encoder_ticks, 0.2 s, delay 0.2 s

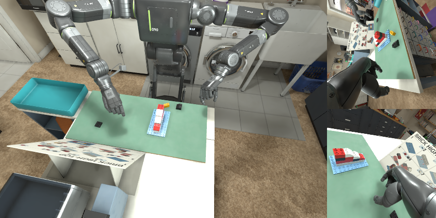R joints 105 41 -124 100 83 -29 33, 506 -128 118, -6 8 -100, 83 56 -1, 31, tips 15 16 125, 15 78 125, 7 44 74, -10 41 66, -22 39 59. L joints 7 89 -29 135 46 -33 -7, 369 302 110, 45 25 -86, -49 87 0, 31, tips 15 -15 125, 15 -79 125, 6 -43 74, -10 -40 66, -22 -39 60. Torso joints 380. Base. Camera 930 170 781, -57 -11 -81, -18 98 -1
3246,2515,638,3190,2988,1713,2422,31,15,16,125,15,78,125,7,44,74,-10,41,66,-22,39,59,2131,3062,1713,3580,2567,1672,1972,31,15,-15,125,15,-79,125,6,-43,74,-10,-40,66,-22,-39,60,380,0,0,2048

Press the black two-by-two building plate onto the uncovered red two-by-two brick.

3211,2591,637,3144,3066,1763,2450,30,15,16,125,15,78,125,7,44,74,-10,41,65,-21,39,59,2132,3064,1715,3581,2570,1671,1972,31,15,-15,125,15,-78,125,6,-44,74,-10,-41,65,-22,-39,60,379,0,0,2048
